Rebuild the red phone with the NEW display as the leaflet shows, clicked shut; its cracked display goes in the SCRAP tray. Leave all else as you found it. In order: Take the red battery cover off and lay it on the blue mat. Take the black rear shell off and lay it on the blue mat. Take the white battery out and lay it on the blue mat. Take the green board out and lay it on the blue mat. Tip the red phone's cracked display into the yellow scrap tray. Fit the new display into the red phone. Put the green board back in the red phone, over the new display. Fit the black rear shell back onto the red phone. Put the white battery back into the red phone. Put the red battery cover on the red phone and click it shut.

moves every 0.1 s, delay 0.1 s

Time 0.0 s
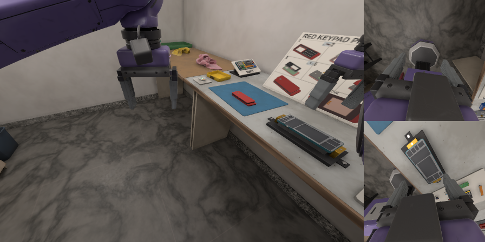C539 R603546328500600500600500503094e549511267 L484543323500600500600500503094e425515271 E499539

hold
R500498500 L500498500
R500494500e500494500 L500494500e500494500
R500488500e500488500 L500488500e500488500
R500480499e500480500 L500481500e500480500
R500474499e501475500 L500474500e501475500
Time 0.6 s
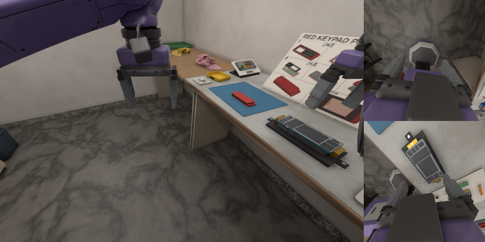C539 R603546328500600500600500503094e549510267 L484543323500600500600500503094e425514271 E499539

R500467500e502472499 L500467500e503471499
R500466500e503471499 L500466500e503470499
R500468500e502471499 L500468499e502471499
R500470500e501472500 L500471500e501472499
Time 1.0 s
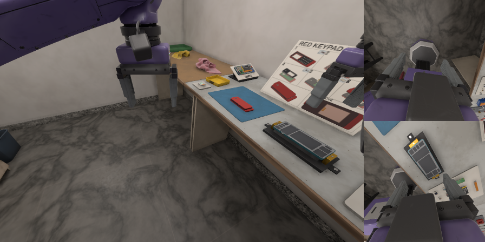C539 R603544328500600500600500503094e550510267 L484542323500600500600500503094e426514270 E499539

R500473500e500473500 L500473500e499472500
R500473500e500472500 L500473500e500472500
R500474500e499472500 L500473500e499472500
R500473500e499472500 L500472500e499472500
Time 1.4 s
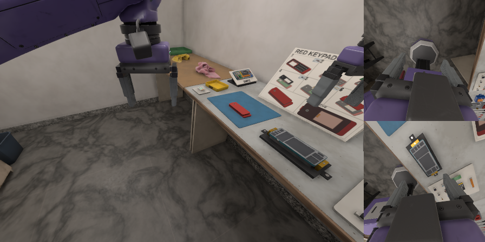C539 R603544328500600500600500503094e550511267 L484542323500600500600500503094e426515270 E499539

R500472500e500472500 L500472500e499472500
R500471500e500472500 L500471500e500472500
R500471500e500472500 L500472500e500472500
R500472500e500472500 L500472500e500472500
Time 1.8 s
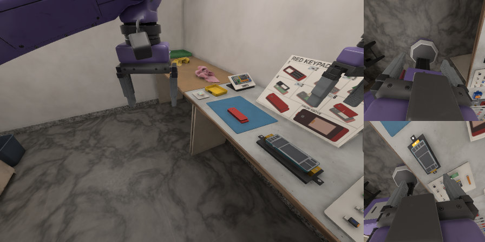C539 R603544328500600500600500503094e550510267 L484541323500600500600500503094e426514270 E499539

R500472500e500472500 L500472500e500472500
R500473500e499472500 L500473500e499472500
R500472500e500472500 L500472500e499472500
R500472500e499472500 L500472500e499472500
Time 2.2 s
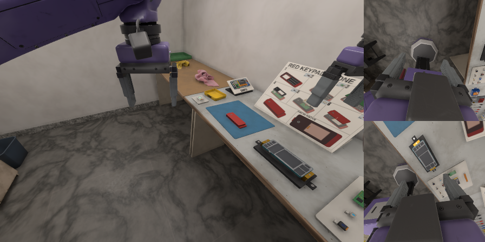C539 R603544328500600500600500503094e550510267 L484542323500600500600500503094e426514270 E499539

R500475500e498472500 L500475500e498473501
R500480500e496475501 L500480500e496475502
R500487500e497483501 L500487500
hold
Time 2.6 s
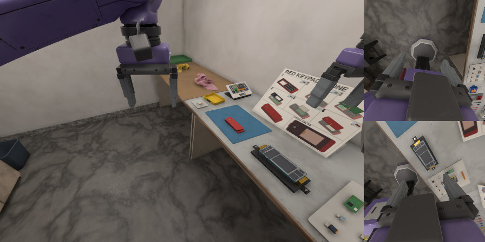C539 R603546328500600500600500503094e549510267 L484543323500600500600500503094e425515271 E499539

hold
L500499500
hold
hold
hold
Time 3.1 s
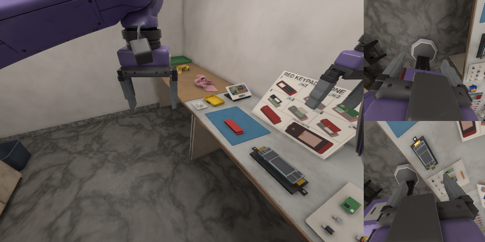C539 R603546328500600500600500503094e549511267 L484543323500600500600500503094e425515271 E499539

B505500502
B514500505
B524500508
R499502504 B532500512
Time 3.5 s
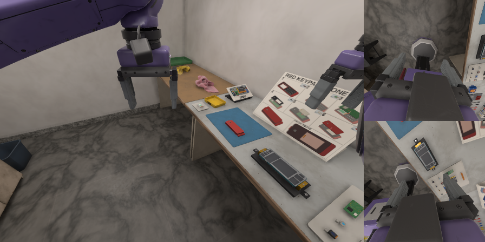C539 R603546329500600500600500503094e549511266 L484543323500600501600500503094e425515270 E499539

B540501515
B547501518
B554501518
B560501519
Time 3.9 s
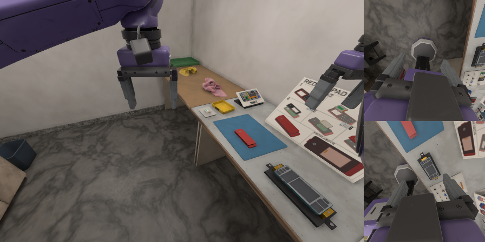C539 R603546328500600500600500503094e550511264 L484543323500600501600500503094e425516269 E499539

B564501522
B567501524
R499499501 L498500500 B569502525
R499499500 B570502525
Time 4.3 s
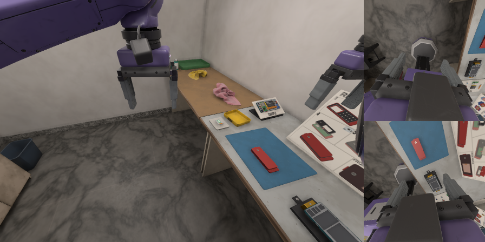C539 R603546328500600500600500503094e549511267 L484543323500600500600500503094e424515271 E499539

B570502524
B568501522
B565501522
B560501521
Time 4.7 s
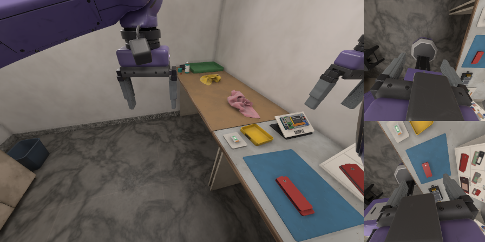C539 R603546328500600500600500503094e549511267 L484543323500600500600500503094e424515270 E499539

L500499498 B555501520
B549501517
L501499498 B542501515
B533501512
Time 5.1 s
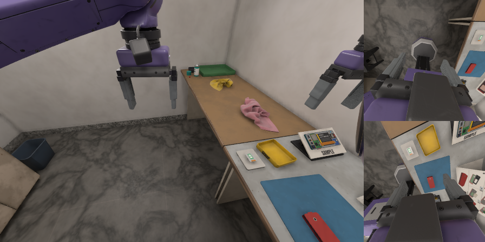C539 R603546328500600500600500503094e549511266 L484543323500600500600500503094e425515270 E499539

B525501508
B516500504
B507500501
B501500497
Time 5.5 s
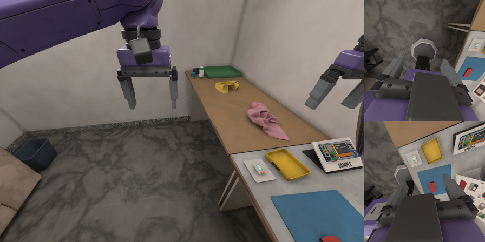C539 R603546328500600500600500503094e549511267 L484543323500600500600500503094e425515270 E499539

B499500491
B500500482
B500500474
R502501500 B500500466
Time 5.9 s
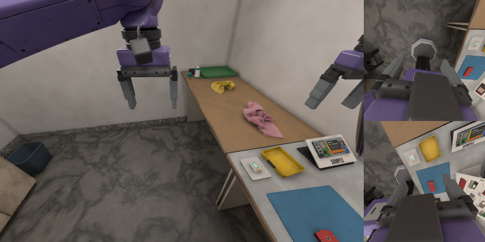C539 R603546328500600500600500503094e549511267 L484543323500600500600500503094e425515271 E499539

B500500459
L501499499 B500500453
B500500447
L501500500 B500500440
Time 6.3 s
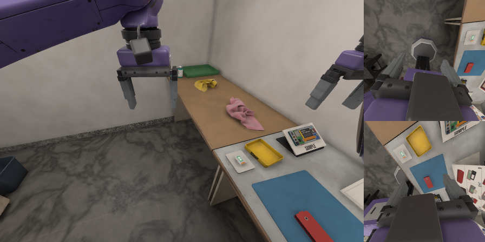C539 R603546328500600500600500503094e549511267 L485543323500600500600500503094e425515271 E499539

B500500434
B500500430
R501500499 B500500427
B500500423
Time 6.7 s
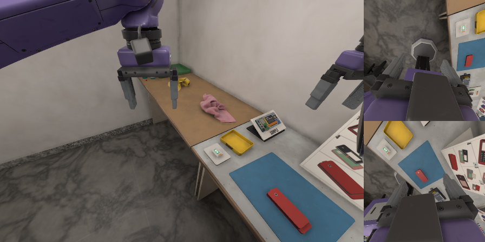C539 R603546328500600500600500503094e549511267 L485543323500600500600500503094e425515271 E499539

L500500500 B500500420
B500500417
B500500416
R501499499 B500500416
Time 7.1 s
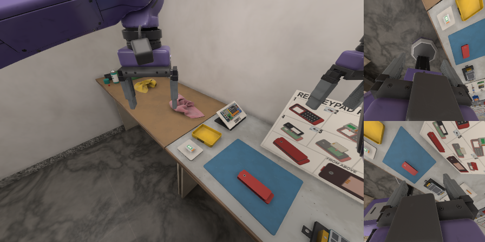C539 R603546328500600500600500503094e548511268 L485543323500600500600500503094e423515268 E499539

R500499499 B500500417
B500500417
B500500419
B500500421
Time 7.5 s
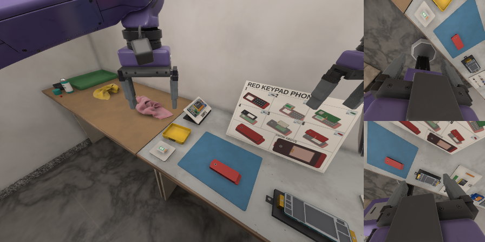C539 R603546328500600500600500503094e548511268 L485543323500600500600500503094e423515268 E499539

B500500425
B500500429
B500500433
B500500438
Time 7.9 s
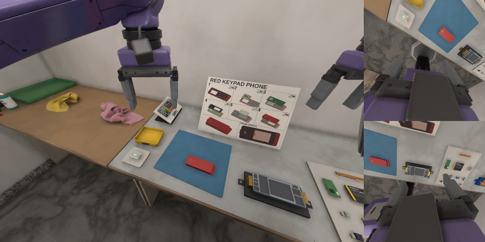C539 R603546328500600500600500503094e549511267 L485543323500600500600500503094e425515271 E499539

B500500444
B500500451
R499500500 B500501458
B500501465
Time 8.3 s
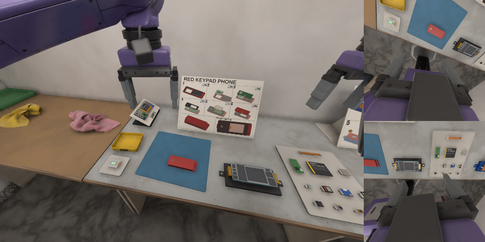C539 R603546328500600500600500503094e549511267 L485543323500600500600500503094e424515270 E499539

R499500501 B500501472
L499500500 B500501479
R499500501 B500501487
R498499501 L498500500
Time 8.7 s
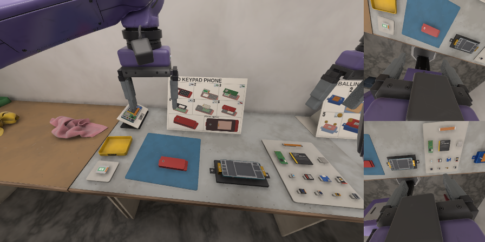C539 R603546328500600500600500503094e549511267 L485543323500600500600500503094e425515271 E499539

hold
hold
hold
hold
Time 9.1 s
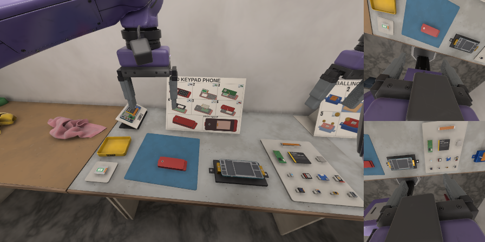C539 R603546328500600500600500503094e550511267 L484543323500600500600500503094e425515271 E499539

hold
B500500500 E507505
E526519
E544533
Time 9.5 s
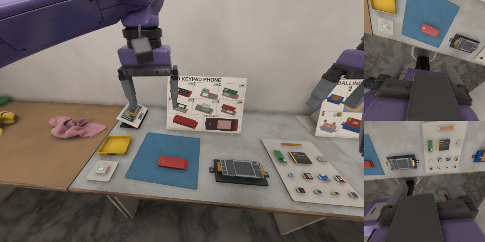C540 R606546326500600500600500500094e550511266 L487543324500600500600500500094e426515273 E501541

E549537
E536527
hold
hold
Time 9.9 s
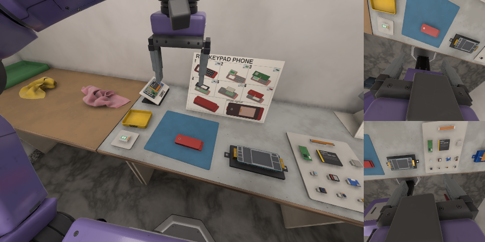C548 R620543308500600500598500483094e556508259 L503541327500600500599500483094e434513288 E511548

hold
hold
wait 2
L502509505501505500464
L504518510503510499500
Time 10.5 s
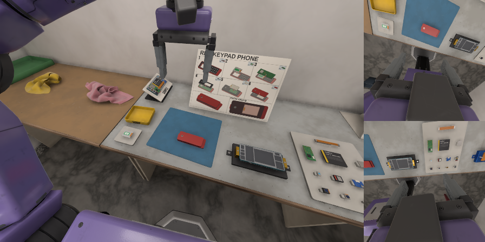C548 R621543308500600500598500482094e556508259 L504541328500600501598500482085e434513288 E511548

L507530517505517498500
R499502502 L508537521506521498500e490522526
R494511508500501500500 L509541523506523497500e490527530
R487522515e491504504 L510543524506524497500e490530530
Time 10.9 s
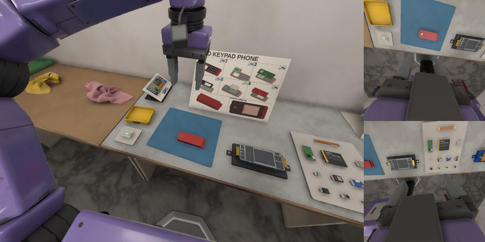C548 R620544308500600500598500482094e555509259 L506551333502600506593500462058e432519296 E511548

R480535524500502500500e490502502 L511544524506525496500e490531529
R474545530500503500500e492500498 L511544524506525496500e490532528
R471551534500503499500e493501500 L511543523506525495500e491534526
R468553535500503499500e496501501 L511541521506525495500e491535524
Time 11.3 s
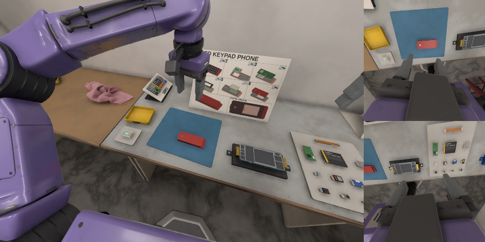C548 R613557317500600500598500479094e552509259 L509566341508599510579500438058e429529305 E511548

R465553534500503500500e499500500 L511539518506525494500
R461552531500504500500e502499499 L511537515505525494500
R456550527500504500500e503498496 L511534510505525494500
R452548523501504500500e503497495 L510532507504525494500
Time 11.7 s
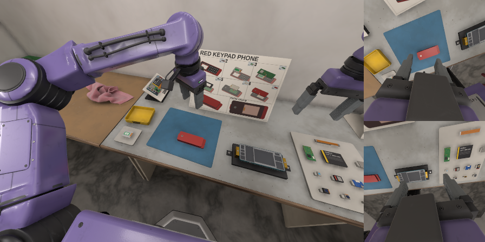C548 R601574327500600499597499475094e552509260 L513578346518598512559500419058e426540311 E511548

R446544518501503500500e503496493 L510529502504525494500
R442539513501503500500e503495491 L509526499503525493500
R437534506500503500500e503494489 L509523495503525493500
R435530501500503500500e504494488 L508520492502524493500
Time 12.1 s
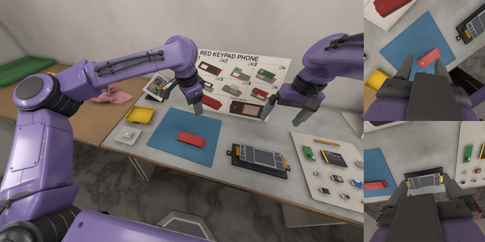C548 R584587332501600499596499472094e553508257 L516587347527596510534500406058e423549315 E511548

R433525495500503500500e504494486 L508518488502524493500
R432523492500503500500e505494487 L508516484501525493500
R431522489500503500500e507495490 L508514482501525493500
R433524489500503500500e508497496 L508513481500525492500
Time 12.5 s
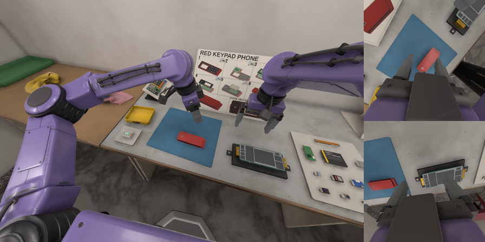C548 R562595330502600499595498468094e554506254 L519592343536593503507500400058e420557316 E511548

R438530489500503501500e510500504 L508515481500525492500
R446536491500503501500e511504513 L507518481499525493500
R461538493e512506518 L507525481499524493500
R476535496e512507519 L507533482498522494500
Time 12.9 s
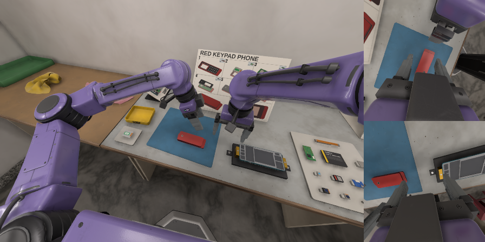C548 R544607326502600499594498465094e557507256 L522599336543589490477500403058e419565317 E511548

R488524498e510505514 L505537486498517495500
L503536491
L501525495
L500514498500502499500
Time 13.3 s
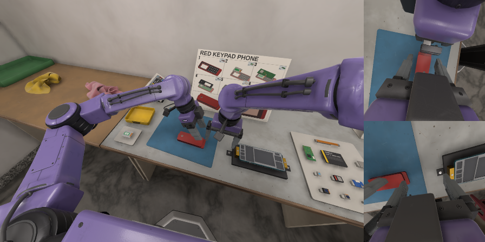C548 R541612326501600499594498465094e559509260 L523609333545588483466500406058e419573317 E511548

R500500499
hold
hold
hold
R497512500 L502508498
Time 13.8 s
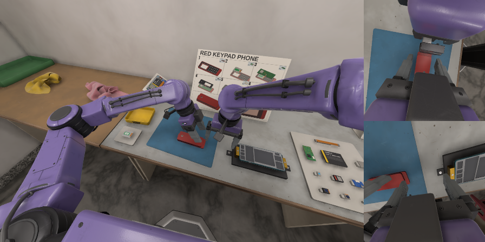C548 R541612326501600499594499465094e559509260 L523610333545588483465500406058e418574317 E511548

R495524501500499500500 L503517497500499500500
R494531501500499499500 L503523496
R496530501500499498500 L502522497500499500500
R498524500500499497500 L501515498
